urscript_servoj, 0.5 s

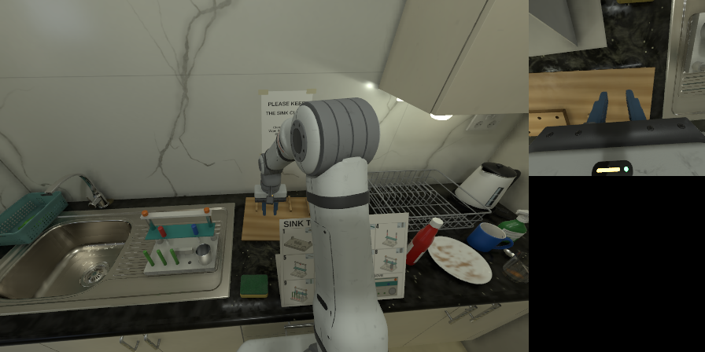R joints -9 24 110 0 46 11, 544 80 1053, 0 1 -100, 4 100 1, 30. Torso joints 589. Base. Camera 10 143 1634, 79 -6 -61, -8 -100 0
servoj([-0.1607, 0.4232, 1.9221, 0.0071, 0.7958, 0.1973])
rq_move(186)
set_torso([0.589])
set_base([0.000, 0.000, 0.0000])

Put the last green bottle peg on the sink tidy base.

servoj([0.0860, 0.4732, 1.8311, -0.0050, 0.8294, -0.0324])
set_base([0.000, 0.000, 0.0001])
